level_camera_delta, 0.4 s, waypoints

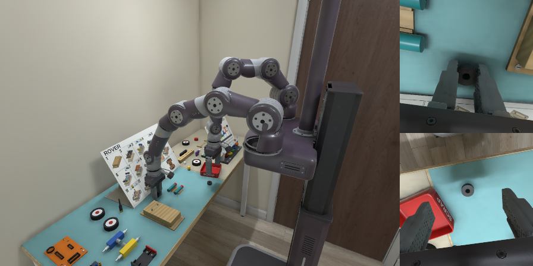R 64 564 907, 0 100 1, -49 1 -87, 90. L -222 668 824, 0 100 0, -50 0 -86, 25. Base. Camera 684, 0 38 92, 100 1 0

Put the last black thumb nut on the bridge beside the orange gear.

R489529509500500500466 L500500500500500500476 B500500500
